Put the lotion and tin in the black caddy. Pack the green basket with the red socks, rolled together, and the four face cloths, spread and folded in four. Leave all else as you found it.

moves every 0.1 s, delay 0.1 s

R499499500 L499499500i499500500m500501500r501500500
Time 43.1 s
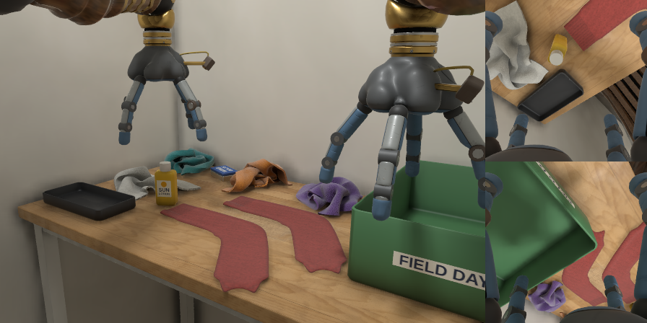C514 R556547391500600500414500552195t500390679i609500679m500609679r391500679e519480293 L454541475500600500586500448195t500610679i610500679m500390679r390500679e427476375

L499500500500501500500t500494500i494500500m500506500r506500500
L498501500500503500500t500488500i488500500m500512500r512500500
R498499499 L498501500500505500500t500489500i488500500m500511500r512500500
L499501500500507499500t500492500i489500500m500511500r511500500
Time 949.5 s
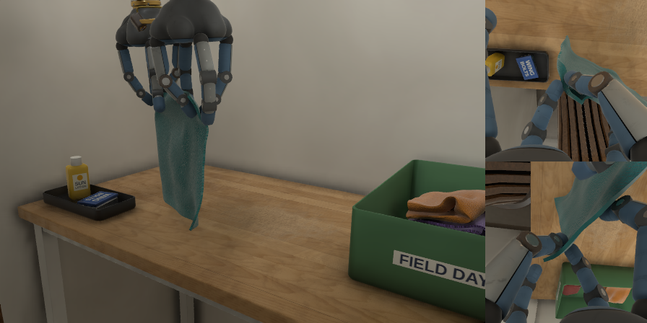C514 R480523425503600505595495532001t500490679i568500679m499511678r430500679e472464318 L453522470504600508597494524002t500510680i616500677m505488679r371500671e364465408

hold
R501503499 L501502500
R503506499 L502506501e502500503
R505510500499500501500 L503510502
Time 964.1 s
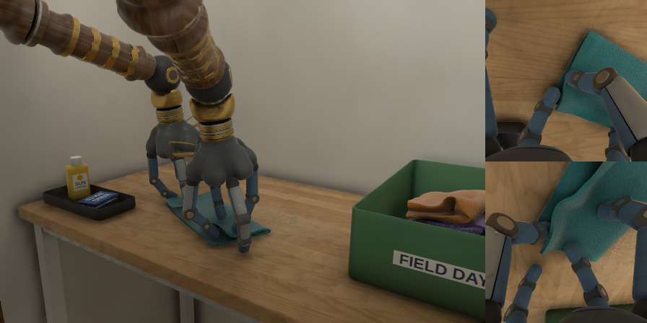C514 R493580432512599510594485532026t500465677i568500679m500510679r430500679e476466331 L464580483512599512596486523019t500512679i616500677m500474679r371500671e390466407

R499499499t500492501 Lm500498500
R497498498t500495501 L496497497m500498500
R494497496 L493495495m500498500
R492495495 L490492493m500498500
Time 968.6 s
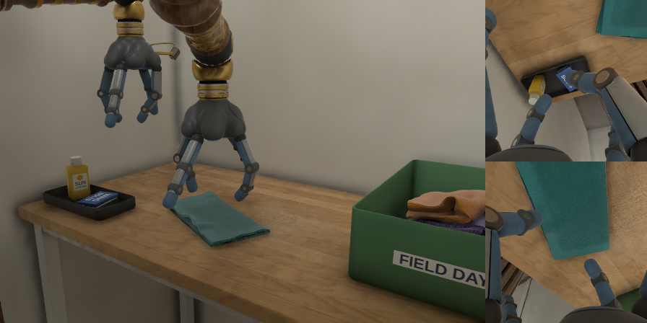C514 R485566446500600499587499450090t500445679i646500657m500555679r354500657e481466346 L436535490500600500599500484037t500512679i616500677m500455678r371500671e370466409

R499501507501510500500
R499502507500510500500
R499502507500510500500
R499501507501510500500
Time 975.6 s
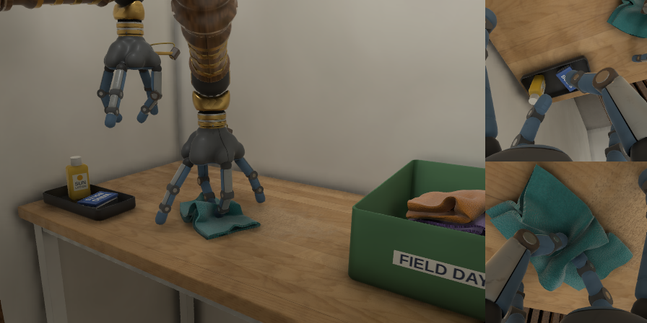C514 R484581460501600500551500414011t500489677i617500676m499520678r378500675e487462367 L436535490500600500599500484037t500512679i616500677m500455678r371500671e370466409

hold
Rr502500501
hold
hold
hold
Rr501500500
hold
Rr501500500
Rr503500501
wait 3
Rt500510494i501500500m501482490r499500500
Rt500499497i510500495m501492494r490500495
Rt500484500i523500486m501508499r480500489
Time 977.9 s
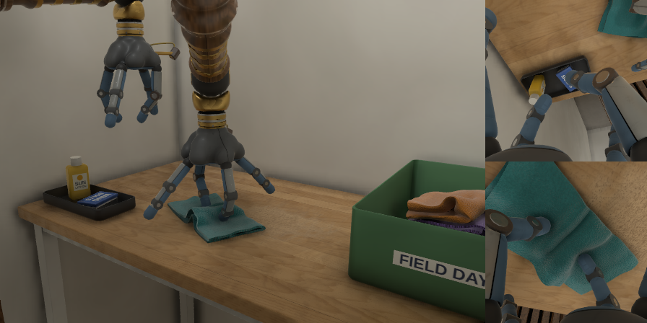C514 R484582459501600500551500414058t500460678i646500658m500538678r356500659e487462367 L436535490500600500599500484037t500512679i616500677m500455678r371500671e370466409

Ri492500506m500482493r508500506
Ri492500506m500491497r508500506
Rt500500501i492500505m500500502r508500506
Rt500497503i492500505m500505504r508500505
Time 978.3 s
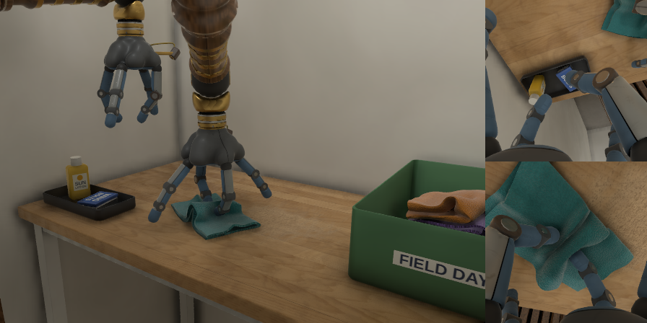C514 R484582459501600500551500414026t500474674i635500666m500520671r365500666e487462367 L436535490500600500599500484037t500512679i616500677m500455678r371500671e370466409

Rt500496503i492500505m500507504r508500505
Rm500506503r508500505
Rt500498502m500505503r504500503
Ri502500499m500504502r498500499
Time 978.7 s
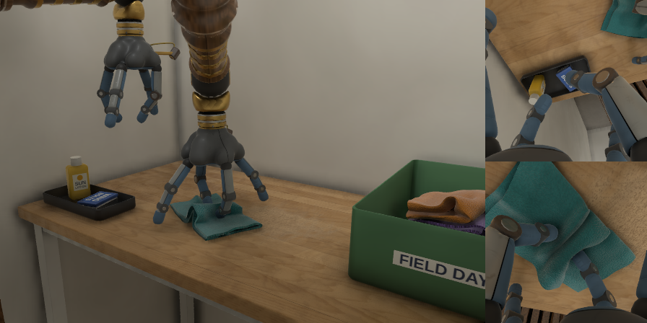C514 R484582459501600500551500414036t500471677i626500671m500526676r374500672e487462367 L436535490500600500599500484037t500512679i616500677m500455678r371500671e370466409

Rt500498501i506500497r493500496
Ri508500495r491500494
Rt500498501i508500495m500502502r491500494
Ri507500495r492500495
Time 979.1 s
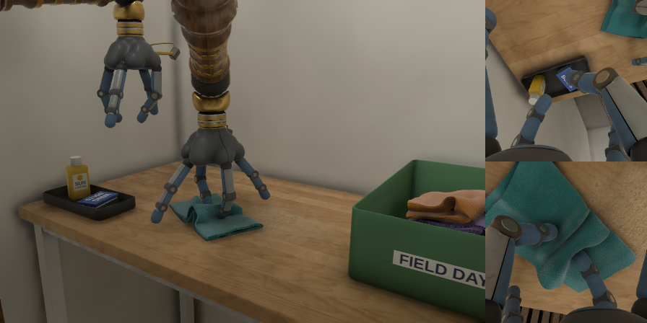C514 R484582459501600500551500414038t500470677i633500668m500528677r367500668e487462367 L436535490500600500599500484037t500512679i616500677m500455678r371500671e370466409

Ri506500495m500502501r494500496
Ri505500496r496500497
Ri504500497r496500497
Ri503500498
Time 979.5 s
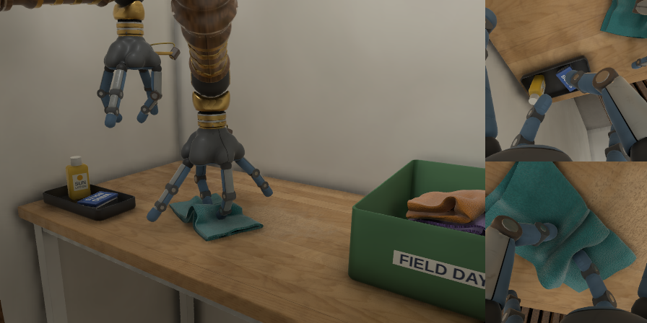C514 R484582459501600500551500414039t500470678i640500662m500528677r361500664e487462367 L436535490500600500599500484037t500512679i616500677m500455678r371500671e370466409

Rm500502501r496500496
Ri501500499
Ri501500499r499500499
hold
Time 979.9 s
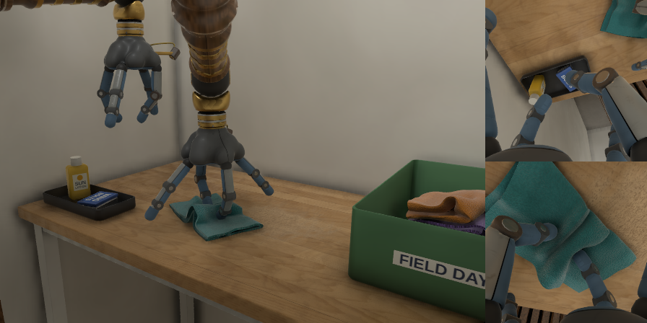C514 R484582459501600500551500414039t500470678i643500660m500528677r356500659e487462367 L436535490500600500599500484037t500512679i616500677m500455678r371500671e370466409

Rt500498501i501500499m500503501
Rt500489502i501500499m500512502
Rt500477502i502500498m500525502r498500499
Rt500473500i503500498m500530501r498500498
Rt500477499m500526500
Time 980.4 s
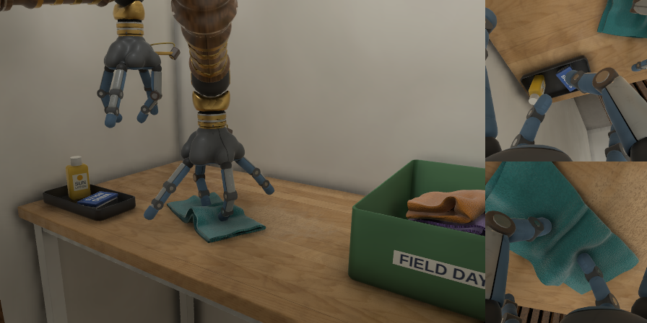C514 R484582459501600500551500414068t500455679i644500659m500543679r354500658e487462367 L436535490500600500599500484037t500512679i616500677m500455678r371500671e370466409

Rt500483499m500520500r499500499
Rt500489500m500515500r497500497
Rt500491500m500512500r495500496
Rt500493500r497500497
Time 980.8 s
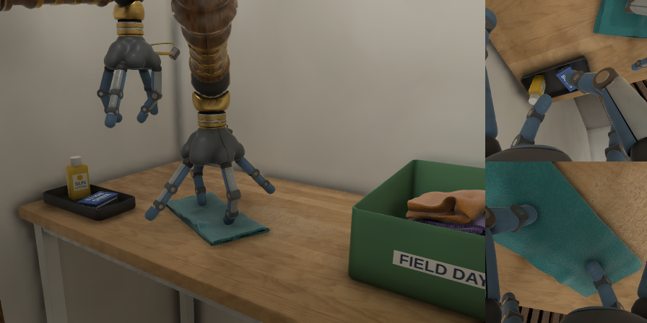C514 R484582459501600500551500414108t500435678i646500657m500563678r357500660e487462367 L436535490500600500599500484037t500512679i616500677m500455678r371500671e370466409

Rt500504500i498500501m500492500r499500499
Rt500513499i495500504m500481498r505500504
Rt500518498i492500506m500475496r508500506
Rt500514498i492500506m500480496r508500506
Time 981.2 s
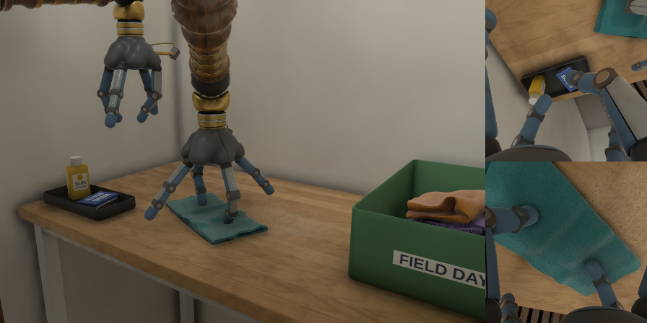C514 R484582459501600500551500414093t500441677i643500660m500554677r358500661e487462367 L436535490500600500599500484037t500512679i616500677m500455678r371500671e370466409

Rt500509499i492500506m500490499r508500506
Rt500504500i492500506m500498501r508500506
Rt500501501i492500505m500502502r508500505
Rt500500502i492500505m500503502r508500505
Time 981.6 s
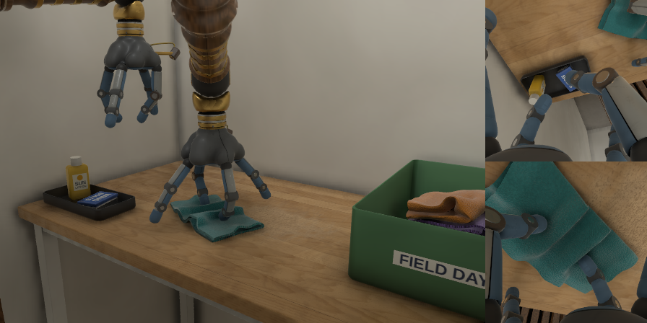C514 R484582459501600500551500414069t500453676i633500668m500541675r368500668e487462367 L436535490500600500599500484037t500512679i616500677m500455678r371500671e370466409

Rt500499502i493500504m500503502r507500504
Ri499500501m500503502r501500501
Ri505500497r495500497
Ri508500495r491500495
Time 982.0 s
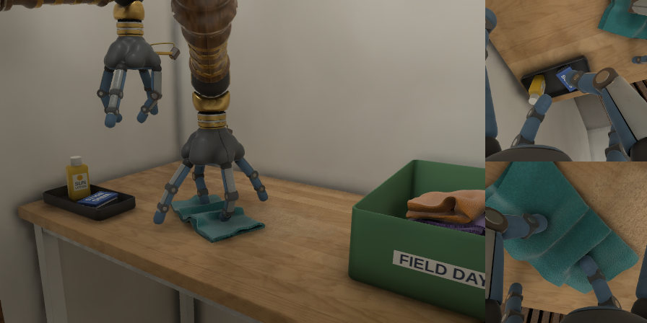C514 R484582459501600500551500414071t500453678i627500671m500543677r373500672e487462367 L436535490500600500599500484037t500512679i616500677m500455678r371500671e370466409

Ri509500494r491500494
Ri508500495m500502501r493500495
Ri506500495r494500495
Ri504500497r495500496
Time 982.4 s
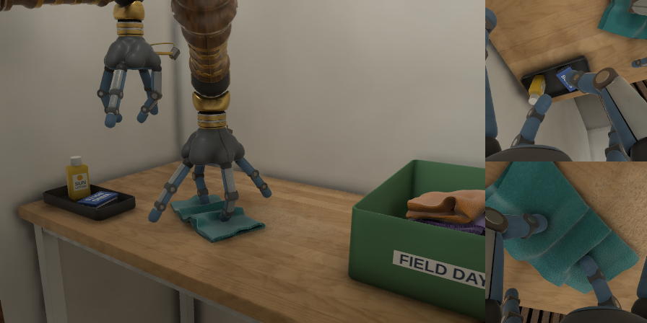C514 R484582459501600500551500414071t500453678i637500665m500544678r364500666e487462367 L436535490500600500599500484037t500512679i616500677m500455678r371500671e370466409

Ri504500497r496500497
Rr497500498
Ri502500498r498500498
hold
Rr498500498
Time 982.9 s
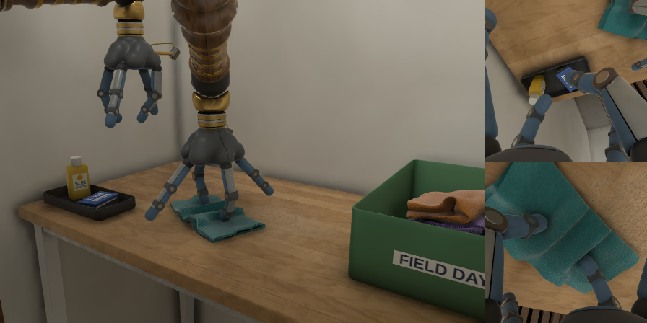C514 R484582459501600500551500414072t500453678i642500661m500544678r357500660e487462367 L436535490500600500599500484037t500512679i616500677m500455678r371500671e370466409

Ri501500499
hold
R500497499m500502501
R500494499
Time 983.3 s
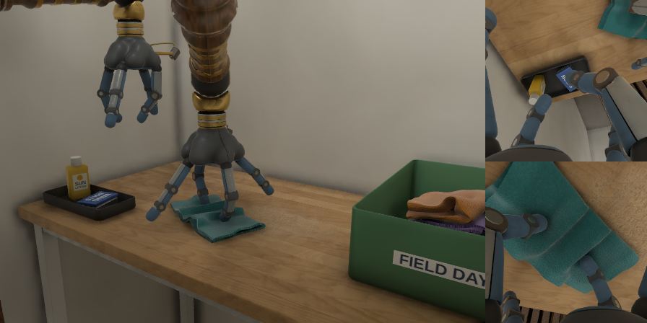C514 R484582459501600500551500414072t500453678i643500660m500544678r359500662e487462367 L436535490500600500599500484037t500512679i616500677m500455678r371500671e370466409

R501494499
R501493499
R500492499t500497500i503500498m500506500r495500496
R500494499t500491500m500511500
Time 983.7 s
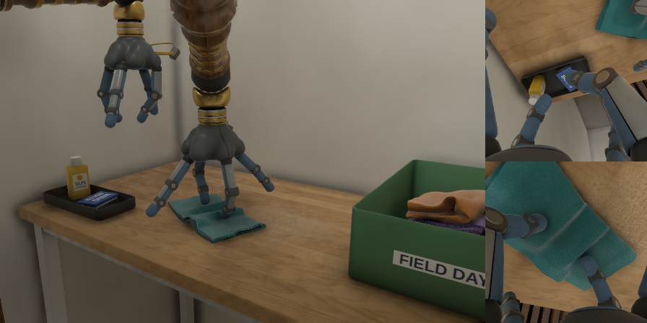C514 R484579459501600500551500414074t500452678i643500660m500545679r358500662e487463365 L436535490500600500599500484037t500512679i616500677m500455678r371500671e370466409

R500496499t500488500m500514500
hold
Rm500506500
R500500499
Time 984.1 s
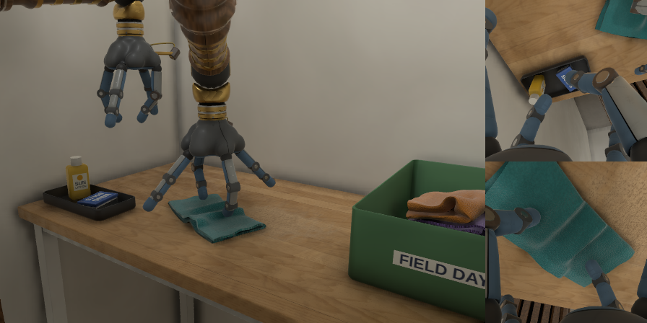C514 R484577459501600500551500414099t500440678i646500658m500559679r354500658e487463364 L436535490500600500599500484037t500512679i616500677m500455678r371500671e370466409

Rt500504500m500496500
Rt500509500m500489500
R500499498t500511500m500488500
Rt500511500m500488500
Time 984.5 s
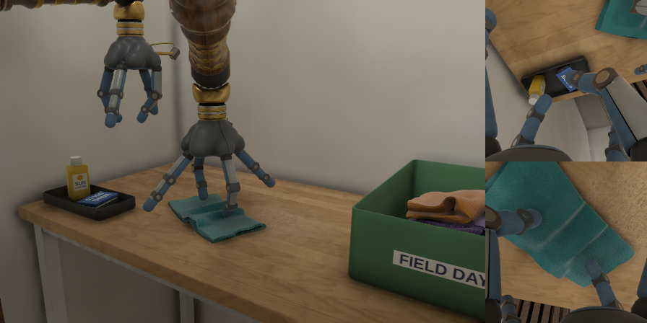C514 R484578459501600500551500414093t500444678i646500658m500556679r354500657e487463364 L436535490500600500599500484037t500512679i616500677m500455678r371500671e370466409

Rt500511500m500488500
Rt500511500m500488500
Rt500511500m500488500
Rt500511500m500490500
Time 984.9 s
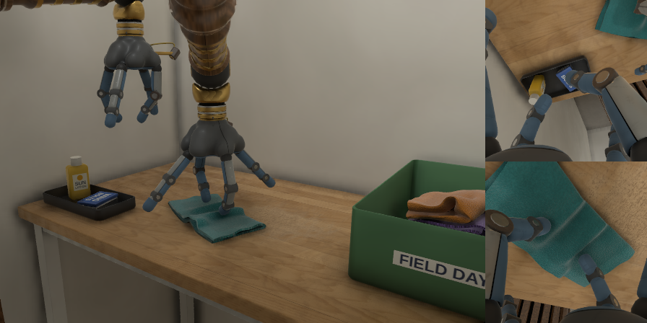C514 R484577459501600500551500414063t500458678i646500658m500541679r354500657e487463364 L436535490500600500599500484037t500512679i616500677m500455678r371500671e370466409

Rt500503499m500495498r502500501
Rt500500501m500499500r501500500
Rt500500501m500499500r499500500
Rt500507498i498500501m500491497r502500502
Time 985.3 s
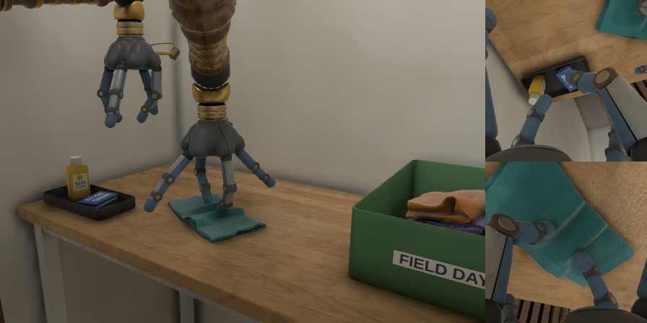C514 R484577459501600500551500414048t500466679i646500658m500533678r356500658e487463364 L436535490500600500599500484037t500512679i616500677m500455678r371500671e370466409

Rt500501499i499500501m500500501r499500500
Rt500502499i501500499m500498499
Rt500505498i496500503m500493497r504500503
R501499499t500500501i500500499m500501501r500500499
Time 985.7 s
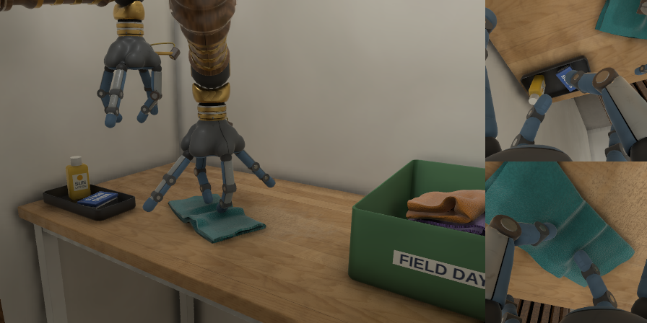C514 R484577459501600500551500414042t500469678i646500658m500530678r354500658e487463364 L436535490500600500599500484037t500512679i616500677m500455678r371500671e370466409

Rt500501500i502500498m500497500r501500500
Rt500497502i508500493m500505502r497500498
Ri508500493m500503501r498500499
Ri505500496r499500499
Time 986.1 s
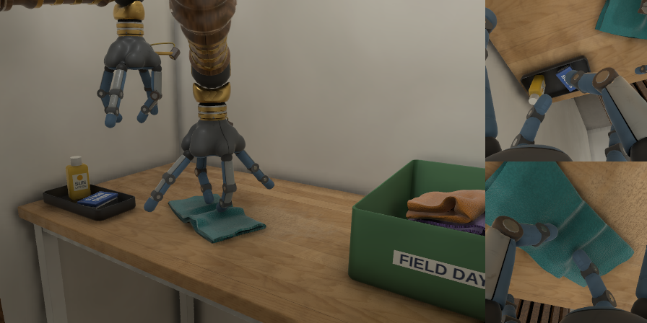C514 R484577459501600500551500414039t500470678i643500660m500528678r354500658e487463364 L436535490500600500599500484037t500512679i616500677m500455678r371500671e370466409

Ri501500499
Rr499500499
Rr495500496
Rr495500496
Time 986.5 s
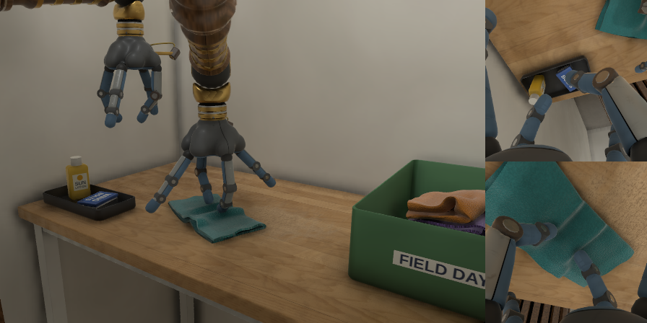C514 R484577459501600500551500414041t500469679i646500658m500530678r358500661e487463364 L436535490500600500599500484037t500512679i616500677m500455678r371500671e370466409

Rr498500498
hold
Rr499500499
hold
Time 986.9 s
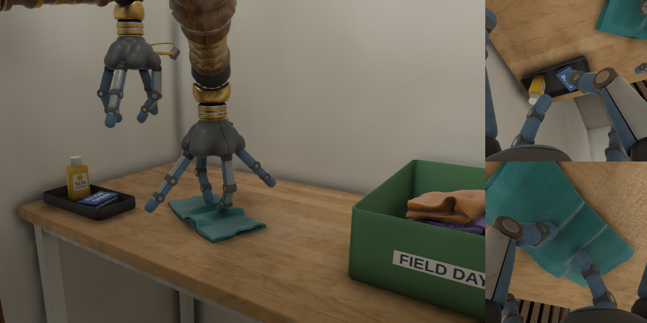C514 R484577459501600500551500414041t500469679i646500658m500530678r356500659e487463364 L436535490500600500599500484037t500512679i616500677m500455678r371500671e370466409

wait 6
R500501498
R500503498
R500504499
R500504499
R500504499
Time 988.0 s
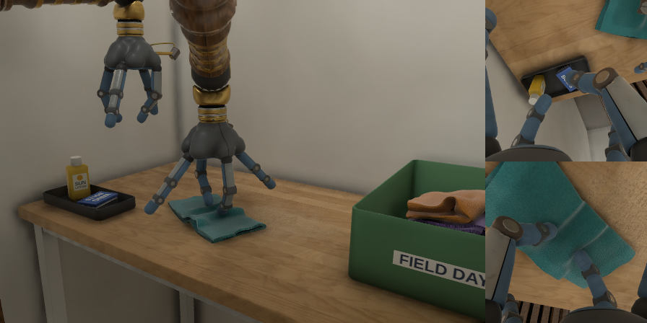C514 R484579459501600500551500414041t500469679i646500658m500530678r356500659e487463365 L436535490500600500599500484037t500512679i616500677m500455678r371500671e370466409

R500504499
R500504499
R500504499
hold
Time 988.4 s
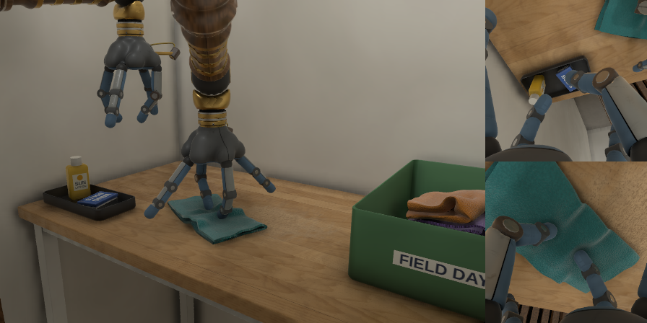C514 R484581459501600500551500414041t500469679i646500658m500530678r356500659e487463366 L436535490500600500599500484037t500512679i616500677m500455678r371500671e370466409

hold
hold
Rt500494500m500506500
Rt500487500m500513500
Rt500480500m500521500
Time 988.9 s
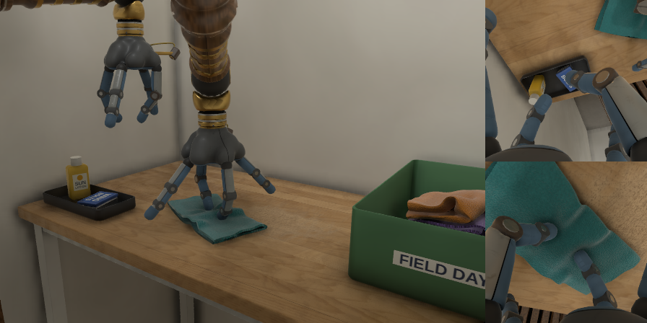C514 R484581459501600500551500414043t500469678i646500658m500531678r356500659e487463366 L436535490500600500599500484037t500512679i616500677m500455678r371500671e370466409

Rt500475500m500526500
Rt500478499m500524500
R501500499t500485499m500518500
Rt500498501m500502501r499500499
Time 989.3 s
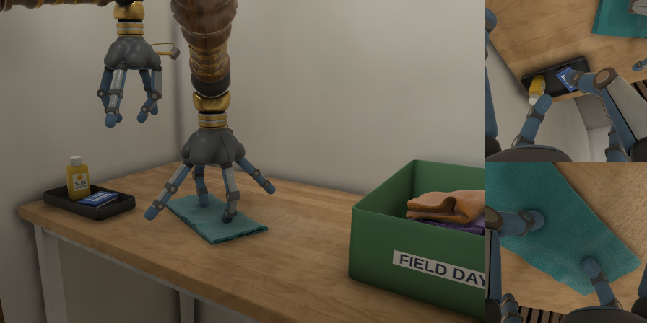C514 R484582459501600500551500414091t500444678i646500658m500555678r356500659e487463366 L436535490500600500599500484037t500512679i616500677m500455678r371500671e370466409

Rt500512500i497500503m500486499r501500501
Rt500518498i493500506m500476496r505500504
Rt500518496i493500506m500475494r508500506
Rt500511498i492500506m500485496r508500507
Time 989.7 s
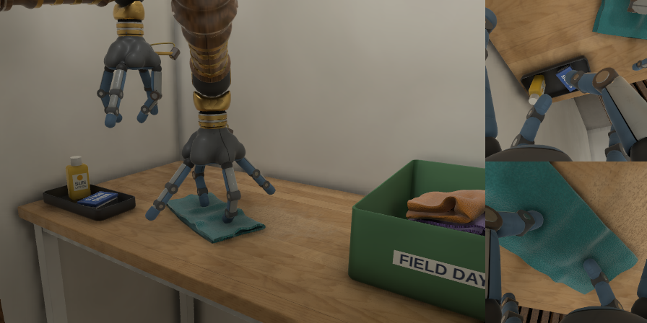C514 R484582459501600500551500414079t500449677i643500660m500548677r358500661e487463366 L436535490500600500599500484037t500512679i616500677m500455678r371500671e370466409

Rt500505500i492500506m500495500r508500506
Rt500500502i492500506m500502503r508500505
Ri492500505m500504503r508500505
Rt500498502i494500504m500504503r506500504
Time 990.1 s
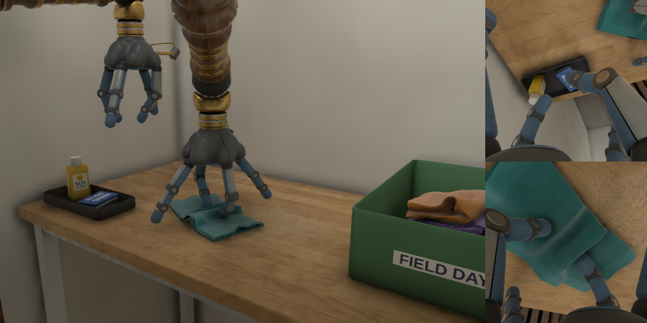C514 R484582459501600500551500414056t500460676i633500668m500535675r368500669e487463366 L436535490500600500599500484037t500512679i616500677m500455678r371500671e370466409

Ri498500501m500503502r504500502
Rm500503502r499500499
Rt500499501i503500497r495500496
Ri506500496m500502501r491500494
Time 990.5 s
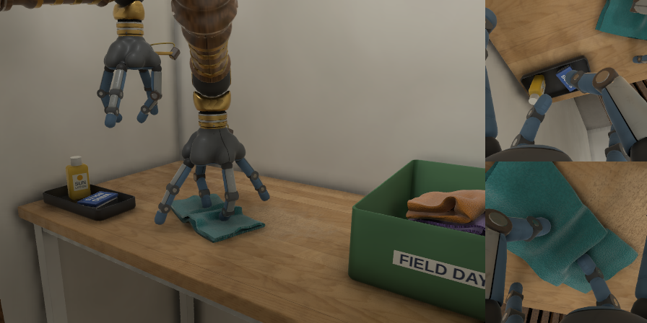C514 R484582459501600500551500414061t500458677i628500671m500539677r374500672e487463366 L436535490500600500599500484037t500512679i616500677m500455678r371500671e370466409

Ri508500495r491500494
Ri508500495r492500495
Ri505500496m500502501r494500496
Ri504500496r495500496
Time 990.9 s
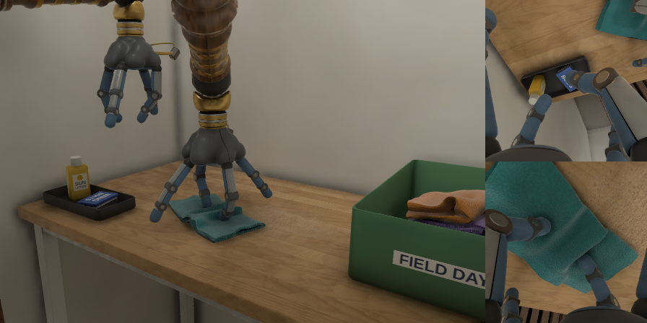C514 R484582459501600500551500414061t500458678i637500665m500539678r364500665e487463366 L436535490500600500599500484037t500512679i616500677m500455678r371500671e370466409

Ri504500496
Rr497500498
Rr498500498
Ri501500499r499500499
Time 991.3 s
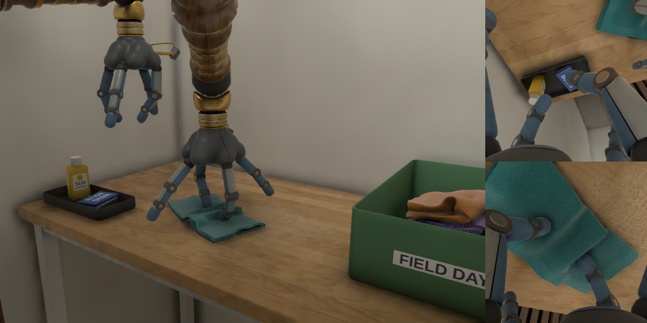C514 R484582459501600500551500414062t500458678i642500661m500540678r358500661e487463366 L436535490500600500599500484037t500512679i616500677m500455678r371500671e370466409

Rt500497501i501500499m500503501r499500499
R500499499t500488502i502500499m500513502r498500498
Rt500476501i503500498m500525501r494500495
Rt500474500i502500498m500529500r495500496
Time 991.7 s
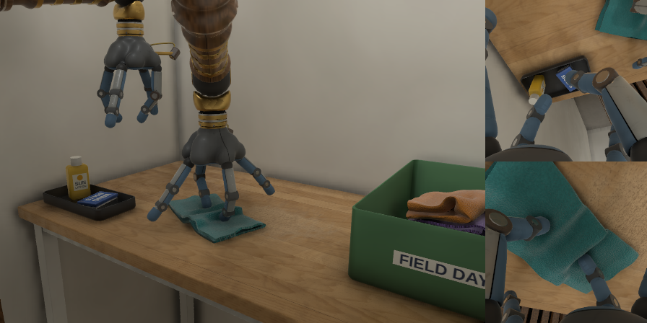C514 R484582459501600500551500414064t500457678i643500660m500540678r360500663e487463366 L436535490500600500599500484037t500512679i616500677m500455678r371500671e370466409

Rt500479499m500524499
Rt500486499i503500497m500519499r497500497
Rt500490499i505500496m500514499r498500498
Rt500494500
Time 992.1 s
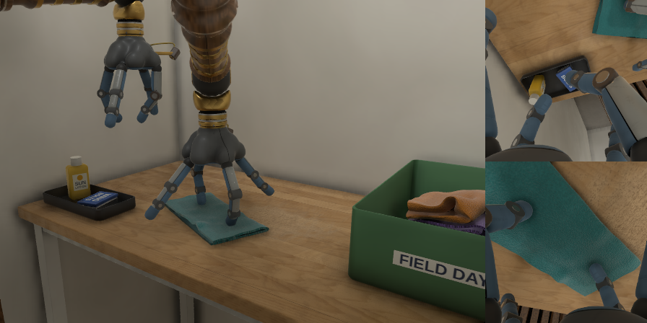C514 R484581459501600500551500414123t500428678i642500661m500571678r356500659e487463366 L436535490500600500599500484037t500512679i616500677m500455678r371500671e370466409

Rt500501501i502500498m500498501
Rt500510500i498500501m500486500r504500503
Rt500516499i493500506m500477499r508500506
Rt500517498i492500506m500476497r508500506
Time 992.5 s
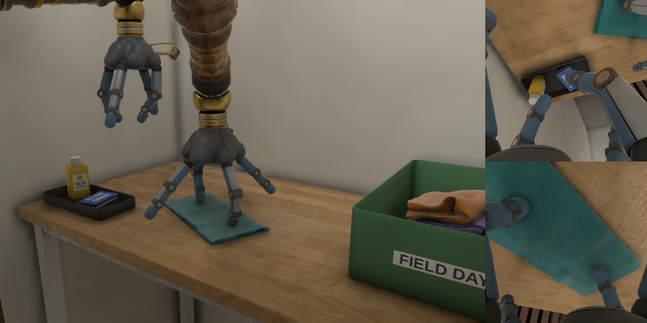C514 R484581459501600500551500414131t500424679i645500658m500575678r355500658e487463366 L436535490500600500599500484037t500512679i616500677m500455678r371500671e370466409

Rt500512499i492500506m500484498r508500506
Rt500508500i492500506m500492500r508500506
R500499499i492500505m500498501r508500505
Rt500503501i492500505r508500505
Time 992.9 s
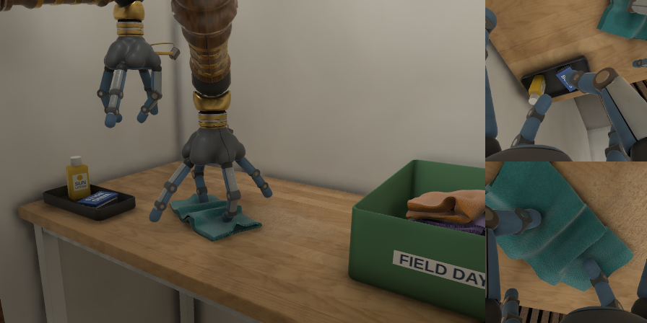C514 R484582459501600500551500414087t500444677i635500666m500550676r366500666e487463366 L436535490500600500599500484037t500512679i616500677m500455678r371500671e370466409

Ri492500505m500500501r507500505
Ri498500502m500501501r502500502
Ri503500498r496500498
Ri507500495r493500495
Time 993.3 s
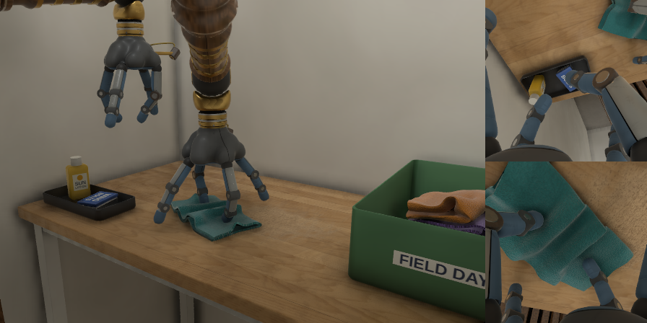C514 R484581459501600500551500414084t500446678i627500672m500550678r373500672e487463366 L436535490500600500599500484037t500512679i616500677m500455678r371500671e370466409

Ri508500494m500501501r491500494
Ri508500494r492500494
Ri507500495r493500495
Ri506500496r495500496
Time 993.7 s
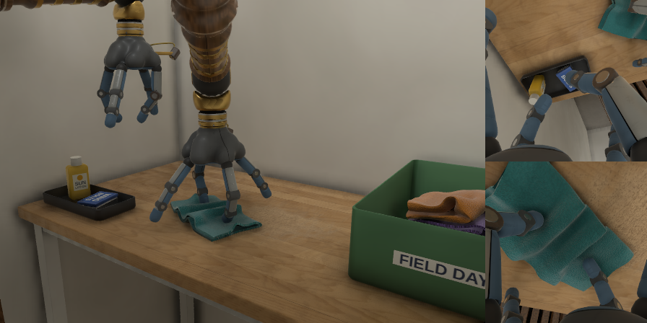C514 R484581459501600500551500414085t500446678i635500666m500551678r364500666e487463366 L436535490500600500599500484037t500512679i616500677m500455678r371500671e370466409

Rr496500497
Ri503500498
Rr498500498
Rr498500499
Ri501500499
Rr499500499
hold
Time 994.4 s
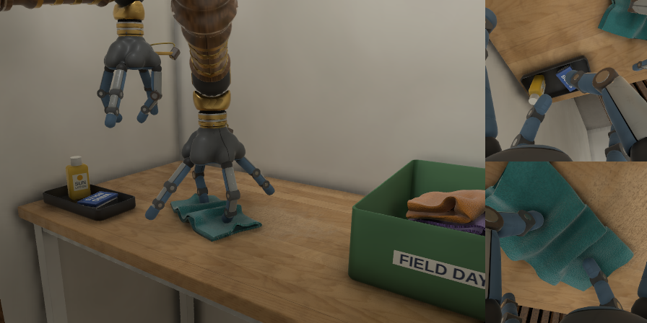C514 R484581459501600500551500414085t500446678i643500660m500551678r357500660e487463366 L436535490500600500599500484037t500512679i616500677m500455678r371500671e370466409

hold
R501500498
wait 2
R500496499
R500491499t500499501i501500499m500503501r499500499
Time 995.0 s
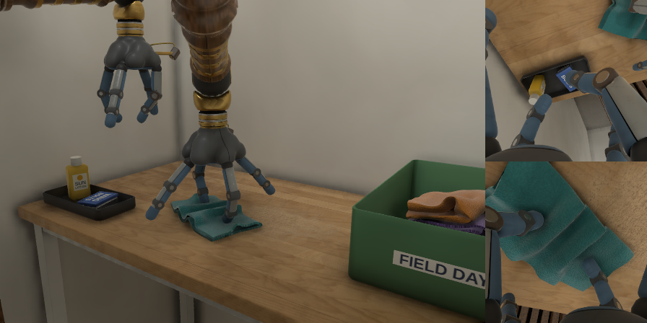C514 R484581459501600500551500414085t500446678i643500660m500551678r357500660e487463366 L436535490500600500599500484037t500512679i616500677m500455678r371500671e370466409

R500486499t500496501i502500499m500505501r498500499
R501483497t500494500i502500498m500507500r497500498
R504487491m500506500
R507492486i501500499
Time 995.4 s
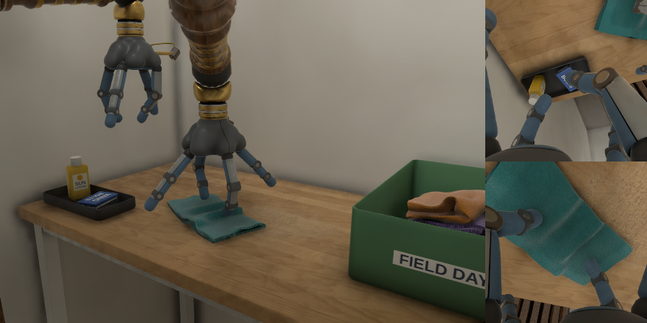C514 R485576459501600501551500414093t500443679i645500658m500555679r354500658e486464362 L436535490500600500599500484037t500512679i616500677m500455678r371500671e370466409

R510496482
R512499479
R513500478499500500500
R513499479
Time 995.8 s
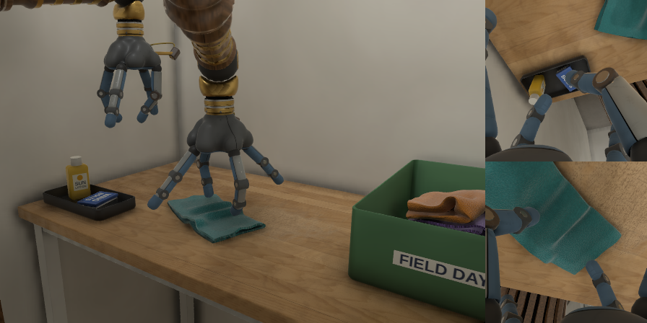C514 R489574451501600500551500414099t500440678i646500657m500559679r354500658e484465354 L436535490500600500599500484037t500512679i616500677m500455678r371500671e370466409

R512499479
R512500478
R512500478
R512501479
